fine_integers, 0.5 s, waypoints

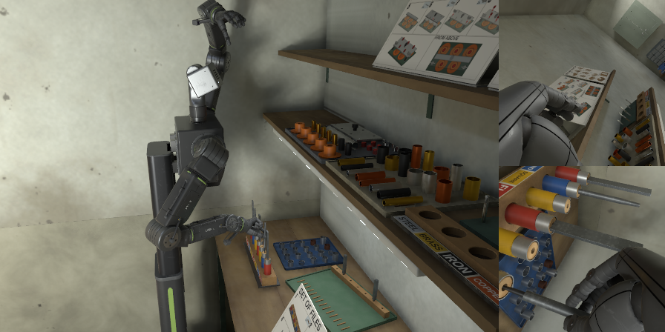R 285 -71 992, 82 -21 -54, 24 97 -1, 4, tips 12 30 104, 19 47 106, 4 46 106, -8 36 47, -18 35 43. L 180 -83 1789, 30 -53 -80, -18 79 -59, 81, tips 13 10 103, 18 -89 104, 3 -90 105, -11 -90 102, -24 -88 86. Base. Camera -72 -1580 1816, 19 93 -32, 98 -20 -2
28519,-7130,99223,2571,21279,-1529,401,1204,2971,10431,1941,4683,10555,444,4582,10552,-804,3559,4726,-1826,3489,4254,18023,-8276,178888,-3949,27484,-8730,8060,1262,1034,10330,1774,-8903,10426,335,-8952,10525,-1054,-9011,10210,-2366,-8787,8575,0,0,0

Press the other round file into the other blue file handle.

28254,-7322,97509,2701,21057,-1270,0,1490,5961,8930,1637,2953,9740,366,3056,9525,-811,3571,4718,-1826,3489,4354,18024,-8286,178889,-3955,27497,-8723,8060,1262,1034,10330,1774,-8902,10426,335,-8952,10525,-1054,-9011,10210,-2366,-8786,8575,-14,0,-1
